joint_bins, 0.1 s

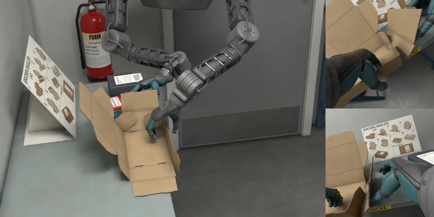R joints 36 -1 -72 80 -28 -112 155, 535 13 888, 75 -1 -66, 8 -99 11, 79, tips 15 0 125, 21 94 125, 4 95 125, -12 95 122. L joints 55 22 -55 55 80 -64 -50, 650 132 855, -5 3 -100, -38 92 5, 58, tips 15 -10 124, 21 -84 125, 4 -83 125, -12 -83 122. Torso joints 382. Base. Camera 2157 675 1897, -81 -29 -51, -31 95 -5

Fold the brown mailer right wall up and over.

125 129 132 130 125 131 126 212 128 128 128 128 128 128 128 128 128 128 128 128 133 123 125 118 122 126 144 154 128 128 128 128 128 128 128 128 128 128 128 128 128 128 128 128
